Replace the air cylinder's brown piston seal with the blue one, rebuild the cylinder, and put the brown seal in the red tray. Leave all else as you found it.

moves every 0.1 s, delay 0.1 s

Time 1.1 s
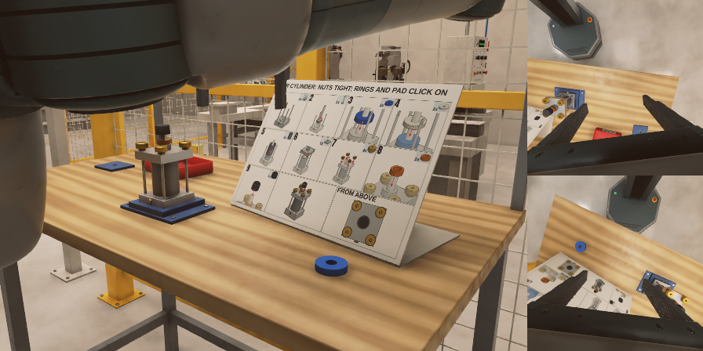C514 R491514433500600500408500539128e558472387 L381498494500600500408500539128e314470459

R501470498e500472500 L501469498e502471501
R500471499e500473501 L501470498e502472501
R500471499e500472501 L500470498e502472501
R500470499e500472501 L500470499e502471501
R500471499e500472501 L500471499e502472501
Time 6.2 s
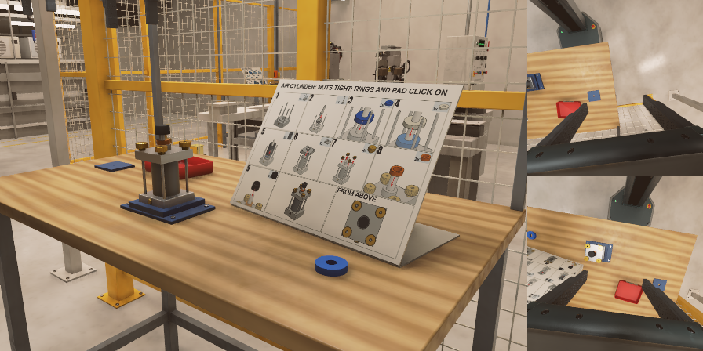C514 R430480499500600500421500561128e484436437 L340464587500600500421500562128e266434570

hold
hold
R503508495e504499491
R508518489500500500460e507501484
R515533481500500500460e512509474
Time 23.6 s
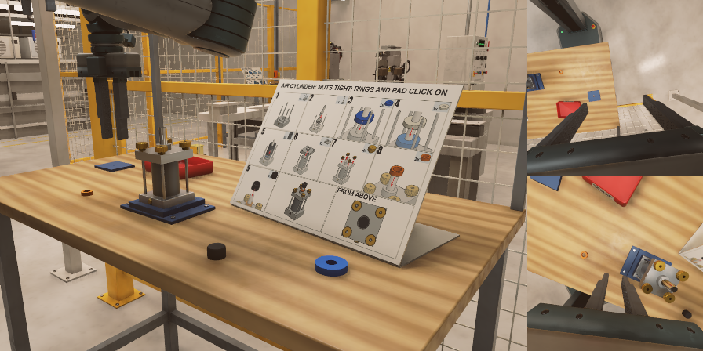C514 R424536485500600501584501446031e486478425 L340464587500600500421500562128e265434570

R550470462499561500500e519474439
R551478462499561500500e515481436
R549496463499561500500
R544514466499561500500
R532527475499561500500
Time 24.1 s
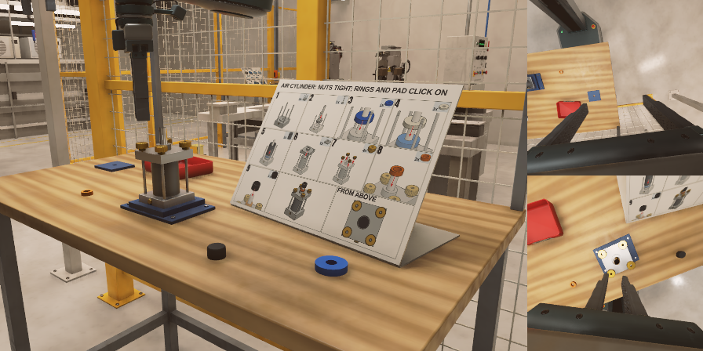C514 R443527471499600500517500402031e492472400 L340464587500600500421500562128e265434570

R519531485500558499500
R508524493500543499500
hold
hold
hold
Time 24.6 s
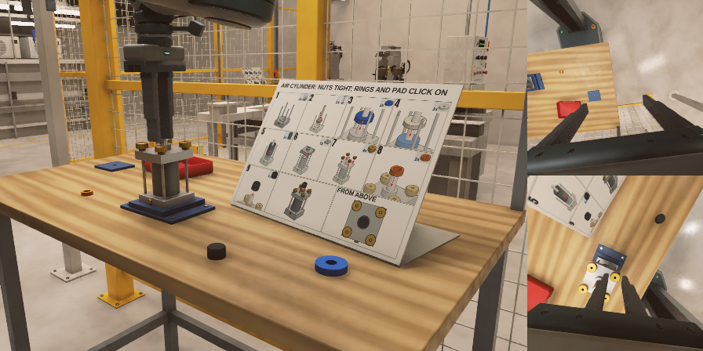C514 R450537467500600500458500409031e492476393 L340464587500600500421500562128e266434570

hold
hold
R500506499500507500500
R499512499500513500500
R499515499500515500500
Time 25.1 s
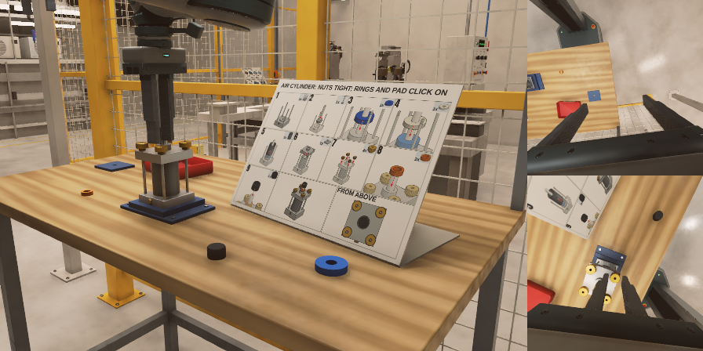C514 R450538467500600500452500412031e491477393 L340464587500600500421500562128e266434570

R499513499500512500500
R500509499
R500504499
hold
hold
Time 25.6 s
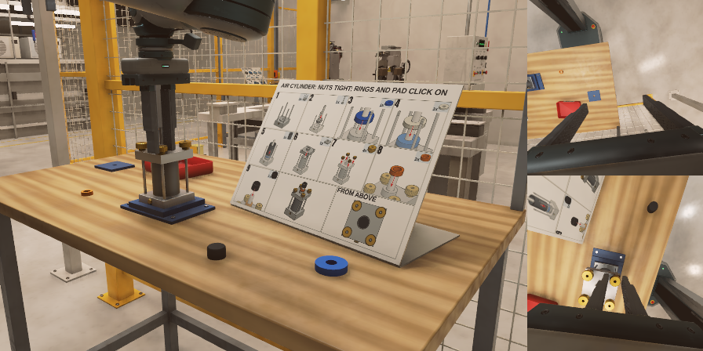C514 R450542467500600500443500418031e491479392 L340464587500600500421500562128e266434570

R499499499500500500469
hold
hold
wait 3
R500499499500478500500e501495502
R500499499500455500500
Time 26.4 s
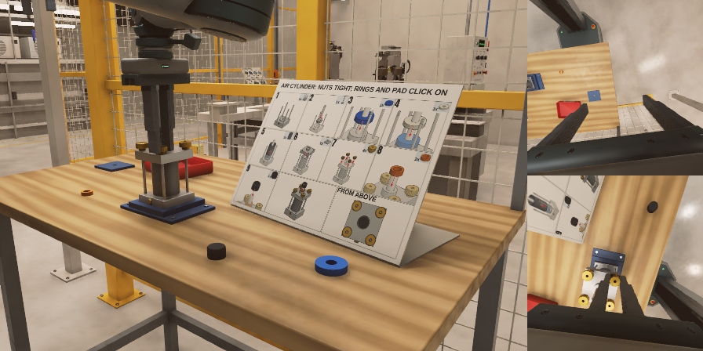C514 R450542467500600500443500418023e491479392 L340464587500600500421500562128e266434570

R500499499500436500500
R500499499500429500500
R499499499500427500500e502492503
R499499499500426500500
R499499499500425500500
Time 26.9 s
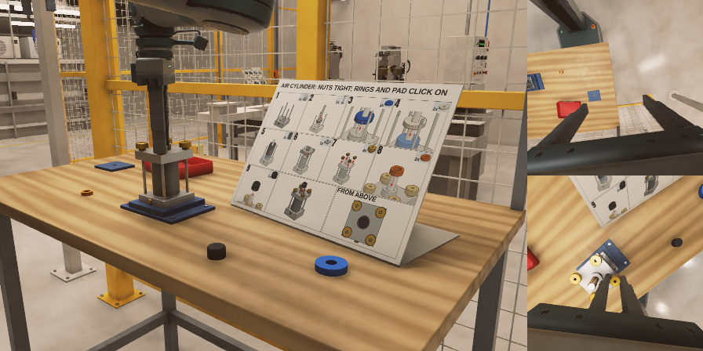C514 R450542467500600500532500405023e492476393 L340464587500600500421500562128e265434570

R499499498500425501500
R500499498500425501500e502490501
R500499498500426501500
R500499498500426501500
R500499498500426500500
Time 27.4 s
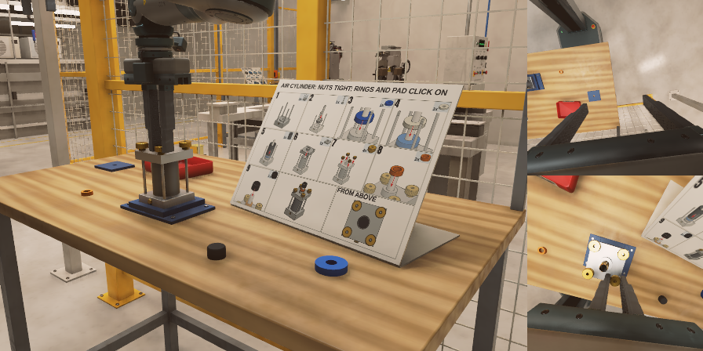C514 R450542467500600500594500467023e492473393 L340464587500600500421500562128e265434570

R500499498500425500500
R500499498500425500500e501492503
R500499498500425501500
R500499498500426501500
R501499498500426500500
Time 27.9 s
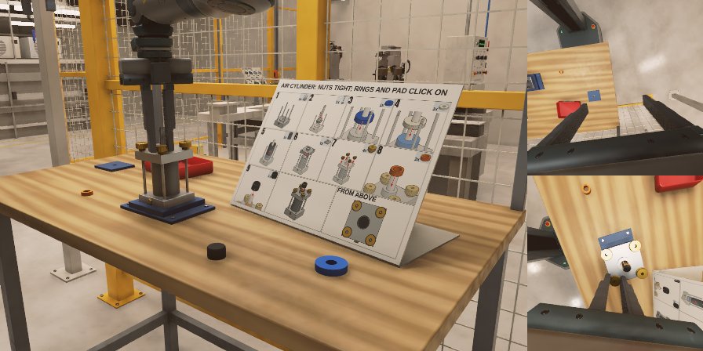C514 R449542467500600500572500569023e493470393 L340464587500600500421500562128e265434570

R501499498500426500500e501491503
R501499498500426500500
R501499499500426500500
R501499499500425500500
R501499499500425500500
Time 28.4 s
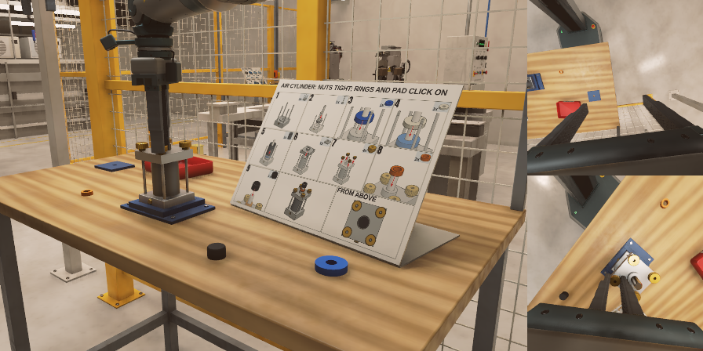C514 R449542467500600500481500598023e493468394 L340464587500600500421500562128e266434570

R501499499500425500500
R501499499500426500500e501493503
R501499499500426500500
R501499499501426500500
R501499500501425500500e500492504
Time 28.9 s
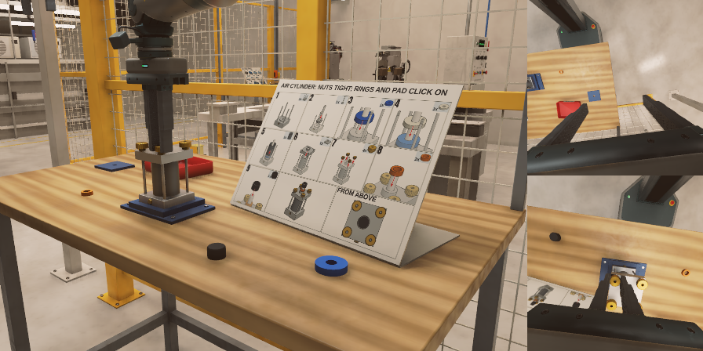C514 R450542467500600500411500546023e493465394 L340464587500600500421500562128e266434570

R501499500501433500514
R500499500500470500507
R500499499500513500500
R499499499500549500500
R499499499500566500500e499506501
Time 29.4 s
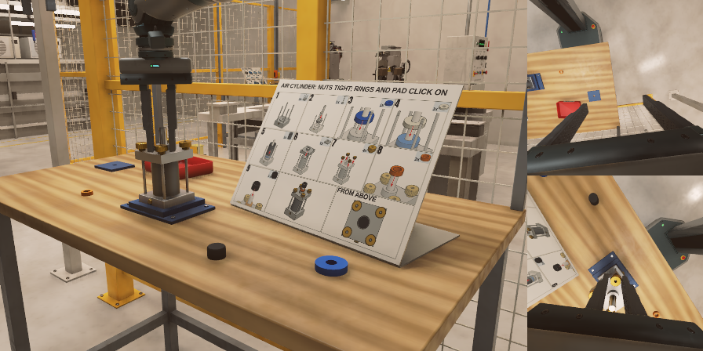C514 R450542467500600500400500499030e494465394 L340464587500600500421500562128e266434570

R499500499500572500500
R500499499500574500500
R500500499500574500500
R500500499500574500500e499505501
R500499499500574499500
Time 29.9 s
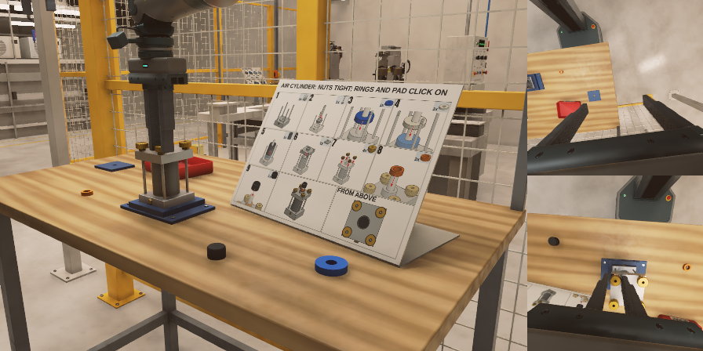C514 R450542467500600500442500581030e493467394 L340464587500600500421500562128e266434570

R499499499500575500500
R499499499500575500500
R499499499500575500500
R500499499500574500500e499506500
R499499499500574500500
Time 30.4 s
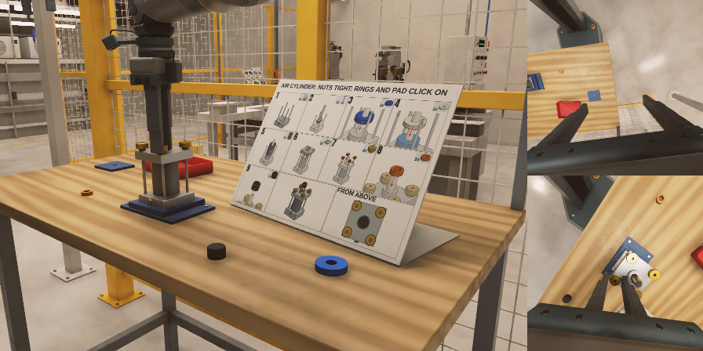C514 R450542467500600500538500593030e493470393 L340464587500600500421500562128e266434570

R499500499500574500500
R499500499500575500500
R500499499500575499500e499506501
R500499499500575499500
R500499499500574499500
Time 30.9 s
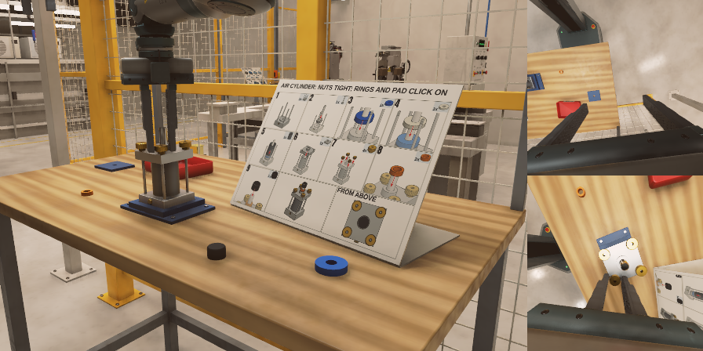C514 R450542467500600500598500518030e493472393 L340464587500600500421500562128e266434570

R499499499500574500500
R499500499500574500500e499506500
R499500499500574500500
R500500499500574500500
R499500499500574500500
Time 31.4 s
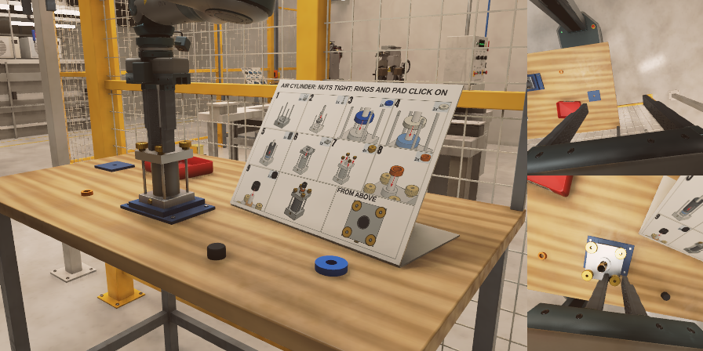C514 R450542467500600500569500427030e492475393 L340464587500600500421500562128e266434570

R499499499500575500500
R499499499500575500500e498507502
R500499499500575499500
R500499499499571499500
R500499499499552500500
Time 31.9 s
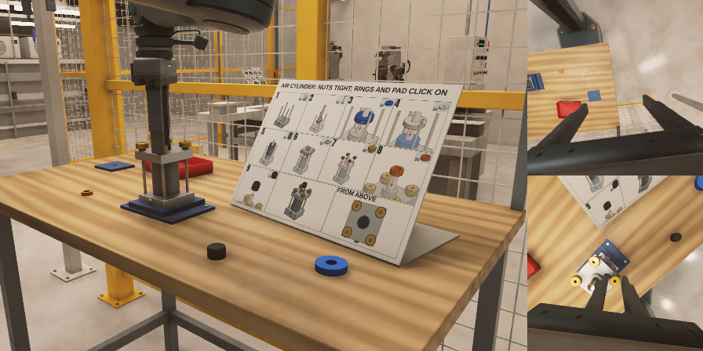C514 R450542467500600500476500403030e491478392 L340464587500600500421500562128e266434570

R500499499500530500500
hold
R500499499
R499499499500501500500
hold
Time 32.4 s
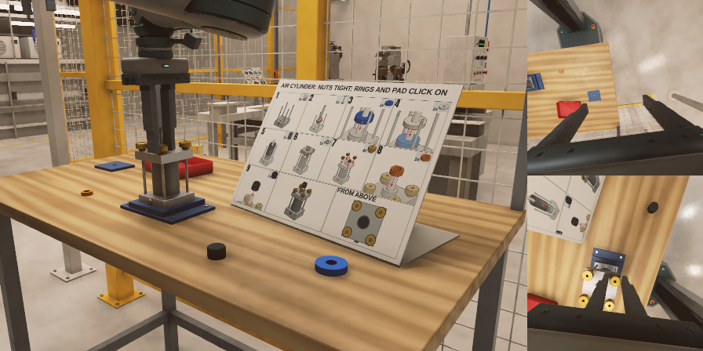C514 R450542467500600500443500418030e491479392 L340464587500600500421500562128e266434570

hold
R500499500500478500470
R500499499500456500500e502493501
R500499499500436500500
R500499499500429500500
R500499499500427500500
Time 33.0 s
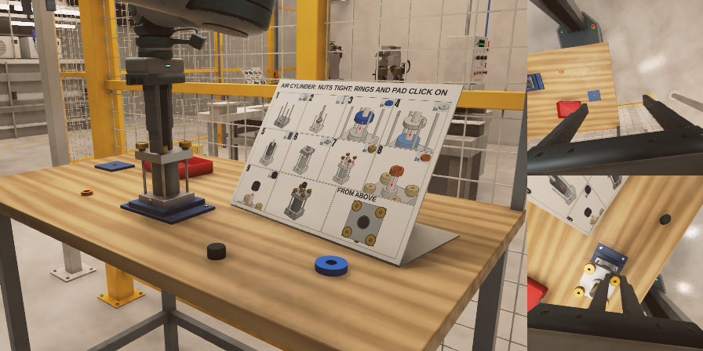C514 R450542467500600500484500401024e492477393 L340464587500600500421500562128e266434570

R500499499500426500500e502492502
R500499499500426500500
R500499499500425500500
R500499499500425500500
R500499499500425501500e502491501
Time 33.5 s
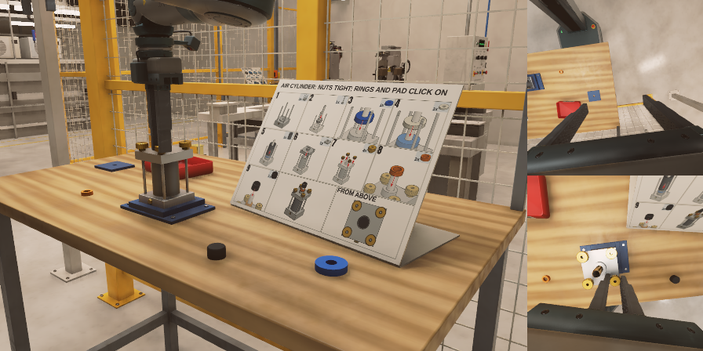C514 R450542467500600500574500433024e492474393 L340464587500600500421500562128e266434570

R500499499500426501500
R500499498500426501500
R500499498500426500500
R500499498500425500500
R500499498500425500500e502491501
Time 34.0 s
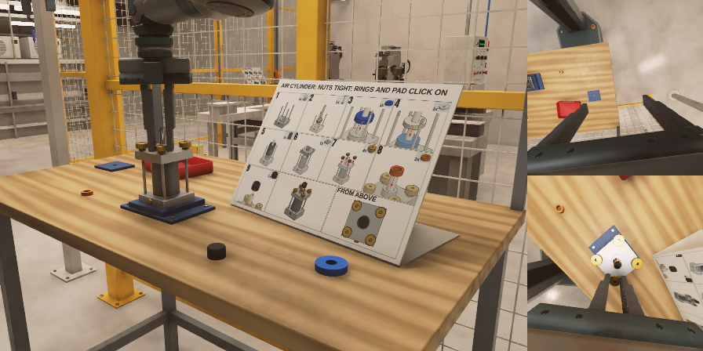C514 R450542467500600500594500535024e493472393 L340464587500600500421500562128e265434570

R500499499500425501500
R500499499500426501500
R500499499500426501500
R501499499500426500500
R501499499500425500500e501492503
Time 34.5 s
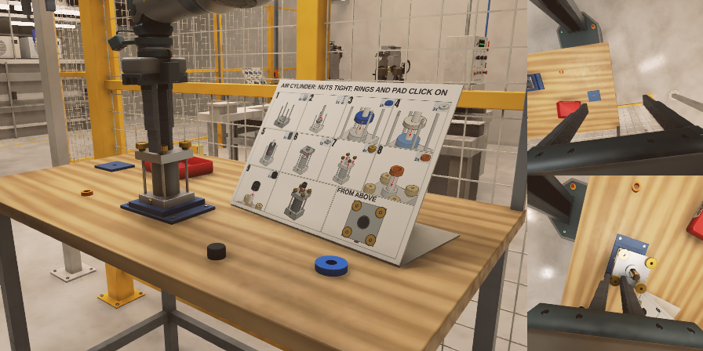C514 R450542467500600500530500595024e493469393 L340464587500600500421500562128e266434570

R501499499500425500500
R501499499500425500500
R501499499500426500500
R501499499500426500500e501492503
R501499499500426500500
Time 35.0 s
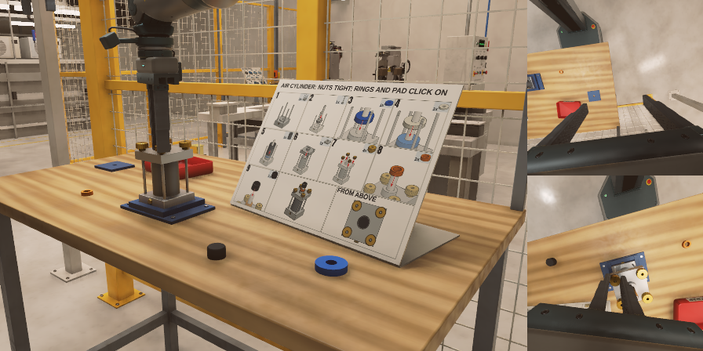C514 R450542467499600500436500577023e493466394 L340464587500600500421500562128e266434570

R501499499500426500500
R500499499500425500500
R500499499500433500514
R500499499500470500506e501495502
R500499499500513500500
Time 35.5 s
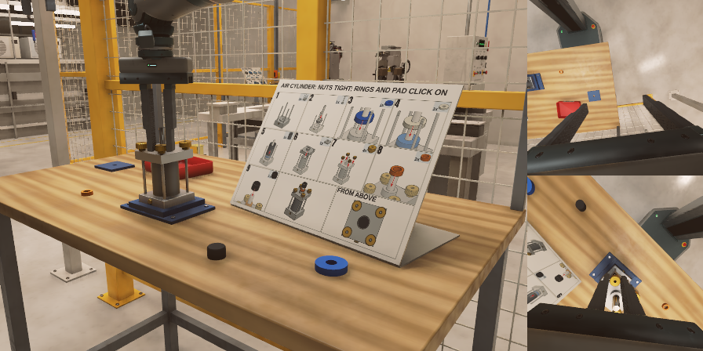C514 R450541467500600500401500488032e494464394 L340464587500600500421500562128e266434570

R499500499500549500500
R499499499500566499500
R499500499500572499500
R499499499500574500500
R500499500500574500500e500505499
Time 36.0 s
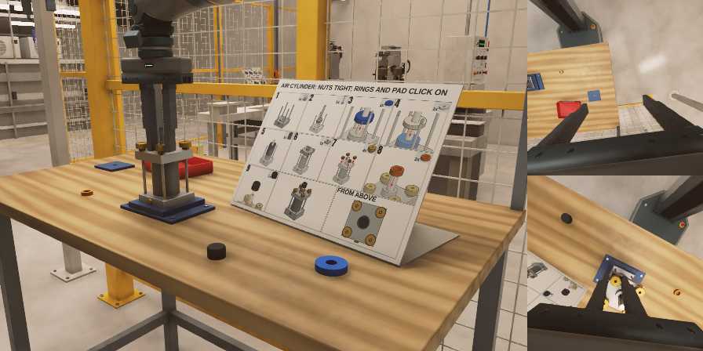C514 R450541467500600500415500553029e493466394 L340464587500600500421500562128e266434570

R500499499500574500500
R500499499500574499500
R499499499500574499500
R499500499500575500500e499506500
R499500499501575500500
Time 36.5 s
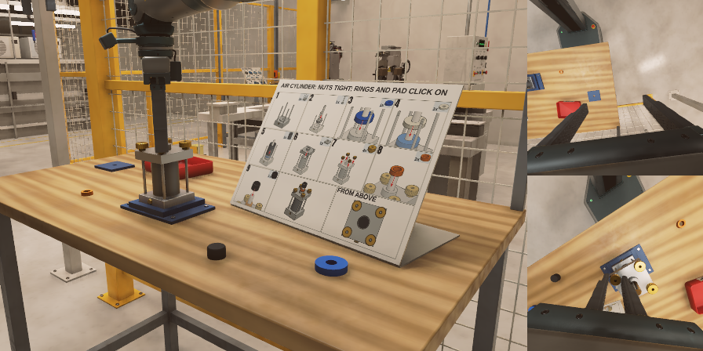C514 R450541467500600499498501600029e493468394 L340464587500600500421500562128e266434570

R500500499501575500500
R500499499500574500500
R500499499500574500500
R499499499500574500500e499506501
R499499499500575500500
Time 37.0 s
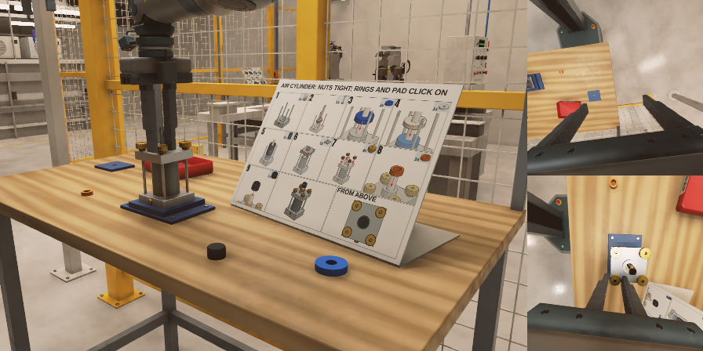C514 R450541467500600500583500556029e493471393 L340464587500600500421500562128e266434570

R499500499500575500500
R499499499500575500500
R500499499500574499500e499505502
R499500499500574499500
R500499499500574499500
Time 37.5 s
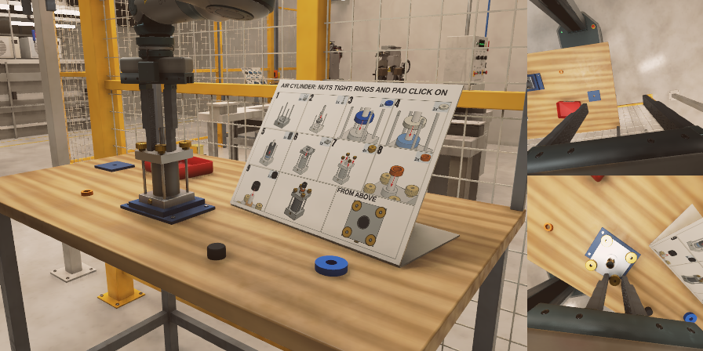C514 R450542467500600500587500451029e492473393 L340464587500600500421500562128e266434570

R499499499500574500500
R500499499500574500500
R500500499500575500500e498507502
R500500499500575500500
R500500499500575500500
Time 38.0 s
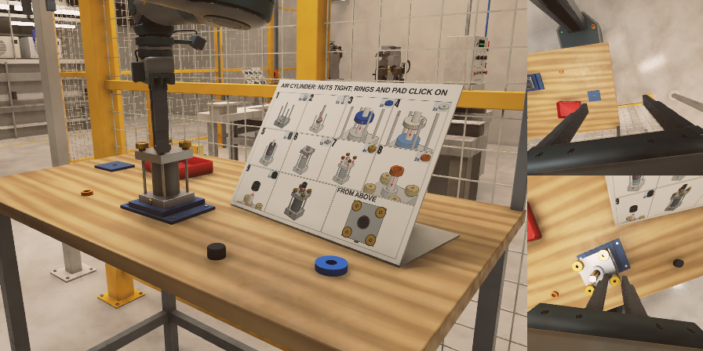C514 R450542467500600500516500401029e492476392 L340464587500600500421500562128e266434570

R499499499500571500500
R499499499500552500500
R499499499500530500500
hold
hold
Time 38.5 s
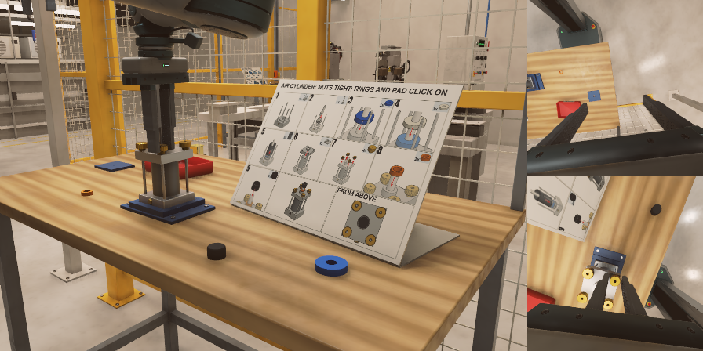C514 R450542467500600500445500417029e491479392 L340464587500600500421500562128e266434570

hold
hold
R500499499500478500470e501495503
R500499499500456500500
R500499499500437500500
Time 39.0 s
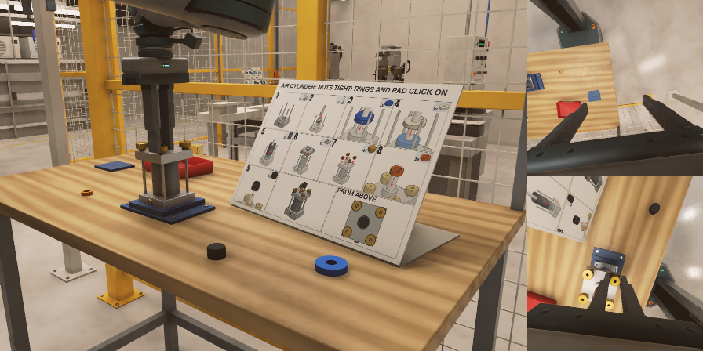C514 R450542467500600500458500409024e491478392 L340464587500600500421500562128e266434570

R500499499500429500500
R500499499500426500500e502491503
R500499499500426500500
R500499499500426500500
R500499499500426500500
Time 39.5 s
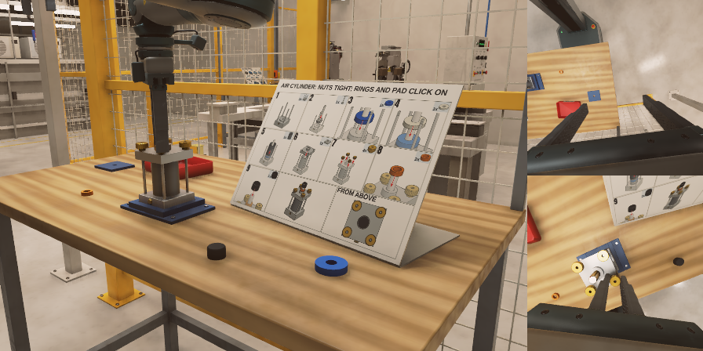C514 R450542467500600500551500414024e492475393 L340464587500600500421500562128e266434570

R500499499500425500500
R500499499500425500500e502491502
R500499499500425500500
R500499498500426500500
R500499498500426500500
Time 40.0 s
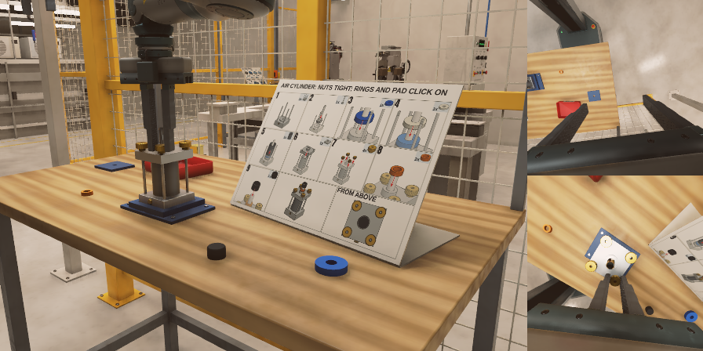C514 R450542467500600500600500496024e492472393 L340464587500600500421500562128e266434570

R500499498500426501500
R500499498500425501500e501492502
R500499498500425501500
R500499498500425500500
R501499499500426500500
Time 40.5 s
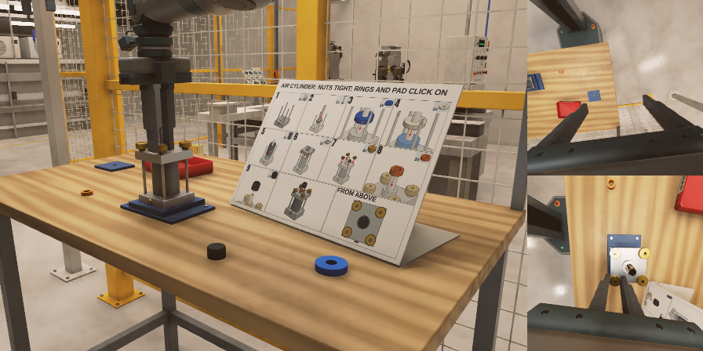C514 R449541467500600500557500582024e493470393 L340464587500600500421500562128e266434570

R501499499500426500500e501492503
R501499499500426500500
R501499499500425500500
R501499499500425500500
R501499499500426500500
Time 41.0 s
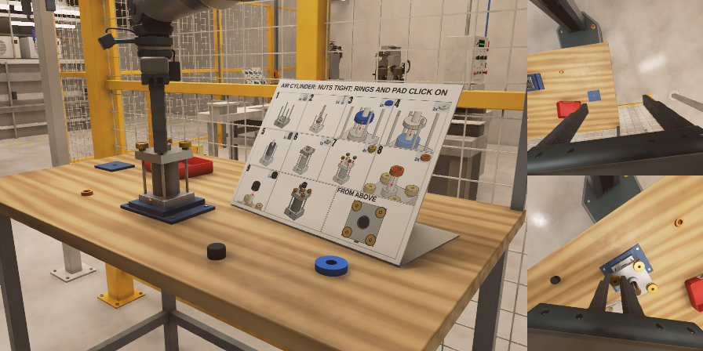C514 R449541467500600500462500592024e493467394 L340464587500600500421500562128e266434570

R501499499500426500500e501492503
R501499499500426500500
R501499499500425500500
R501499499500425500500
R500499499500433500514
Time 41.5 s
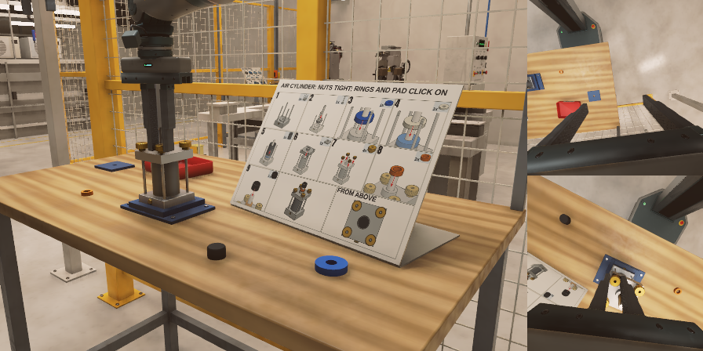C514 R450541467500600500402500518024e494465394 L340464587500600500421500562128e266434570

R500499500500470500506e501496502
R500499499500513500500
R499499499500548500500
R499499499500565500500
R499499499500571500500e499506501
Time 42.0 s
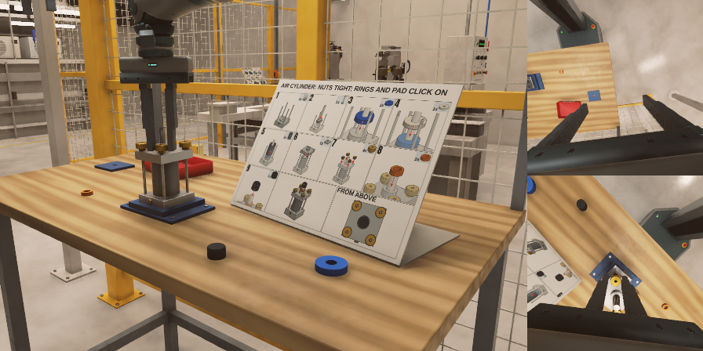C514 R450541467500600500403500525030e494465394 L340464587500600500421500562128e266434570

R500499500500572500500
R500500499500573500500
R499500499500573500500
R499499499500573500500e499506501
R499499499500573500500
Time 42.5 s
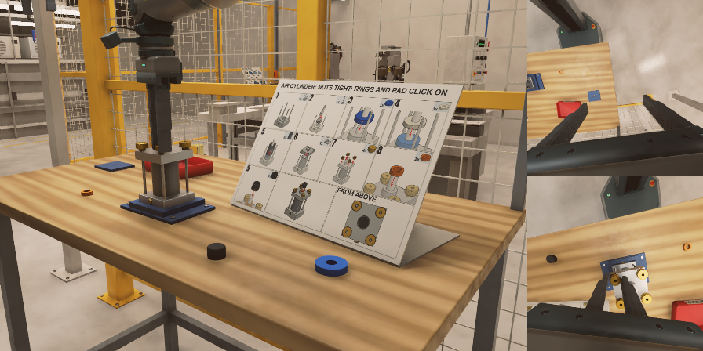C514 R450541467500600500466500594030e493467394 L340464587500600500421500562128e265434570

R499499499500573500500
R500499499500573500500
R500500499500574500500e499505501
R500500499500574500500
R499500499500573500500
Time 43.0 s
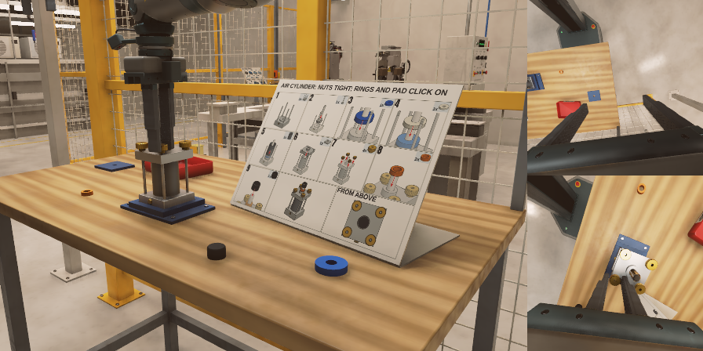C514 R450541467500600500560500580030e493470393 L340464587500600500421500562128e266434570

R499499499500573500500
R499499499500573499500
R500499499500573499500e499506501
R500499499500573500500
R500499499500573500500
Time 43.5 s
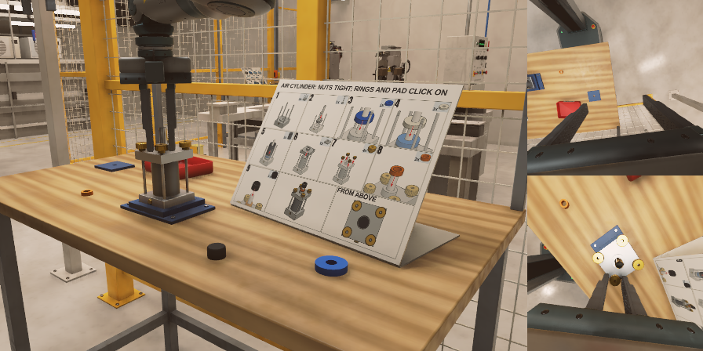C514 R450541467500600500600500494030e493472393 L340464587500600500421500562128e266434570

R499499499500574500500
R499500499500574500500e499506501
R499499499500573500500
R500500499500573500500
R500499499500573500500
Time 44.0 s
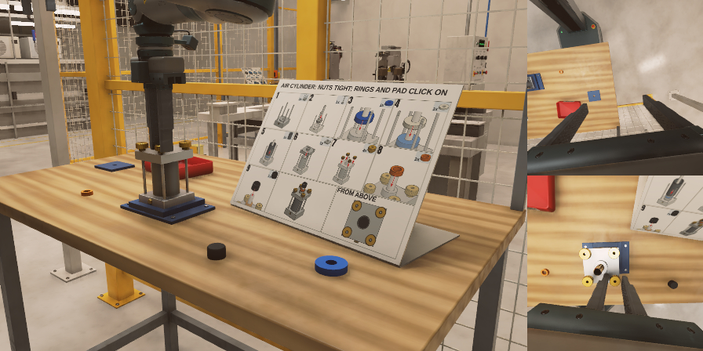C514 R450541467500600500550500414030e492475392 L340464587500600500421500562128e266434570

R500499499499573500500
R499499499499573500500e498508503
R499500499499570500500
R499500499500552499500
hold
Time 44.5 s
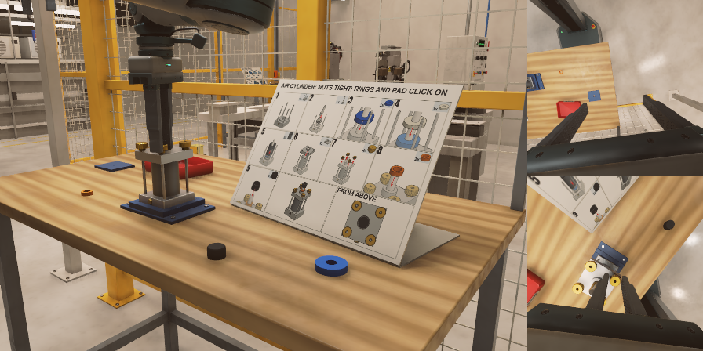C514 R450541467499600500460500408030e491478392 L340464587500600500421500562128e266434570

hold
R500499499500504500500
hold
hold
R500499499500478500470
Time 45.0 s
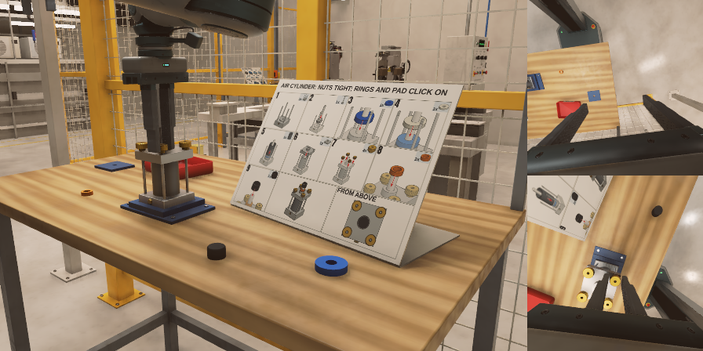C514 R450541467500600500450500413030e491478392 L340464587500600500421500562128e266434570

R499499499500456500500e502493502
R500499499500438500500
R500499499500430500500
R500499499500428500500
R499499499501427500500
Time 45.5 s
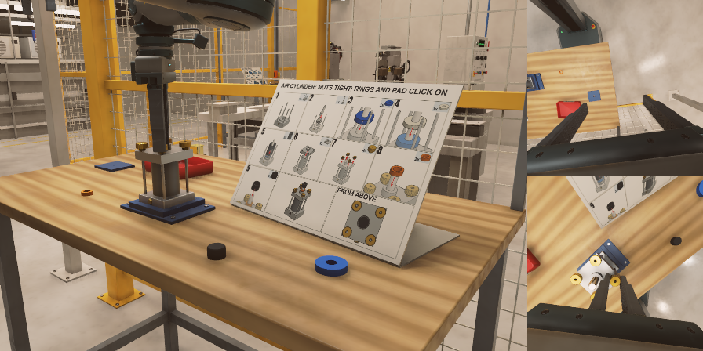C514 R450541467500600500520500402023e492476393 L340464587500600500421500562128e266434570

R499499499500427500500e502492502
R500499499500427500500
R500499499500427500500
R500499499500427501500
R500499498500427500500e502492500
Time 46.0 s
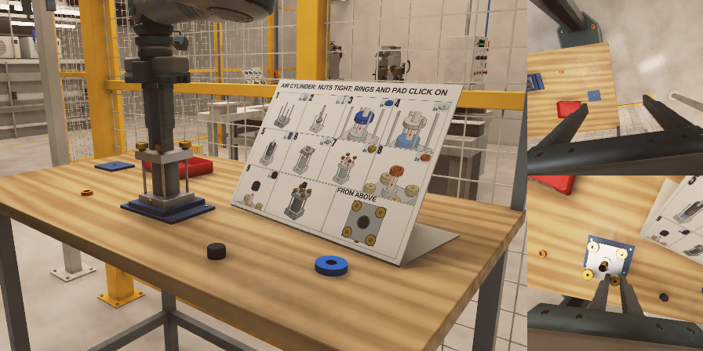C514 R450541467500600500593500462023e492473393 L340464587500600500421500562128e266434570

R500499498500427500500
R500499498500428500500
R500499498500428500500
R500499498500427500500e501492502
R500499498500427500500
